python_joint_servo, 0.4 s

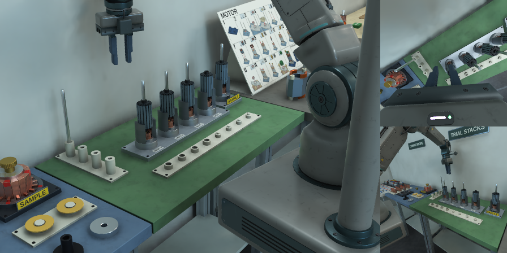R joints 8 39 31 79 -22 65 38, 651 104 1023, 6 -1 -100, -23 -97 0, 26. Torso joints 521. Camera -406 765 1407, 69 -58 -43, -65 -76 -1
arm.servo_j([0.147, 0.682, 0.533, 1.374, -0.391, 1.130, 0.670])
arm.gripper.move(0.026)
torso.move(0.521)

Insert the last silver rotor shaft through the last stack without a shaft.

arm.servo_j([-0.042, 0.794, 0.549, 1.209, -0.471, 1.176, 0.726])
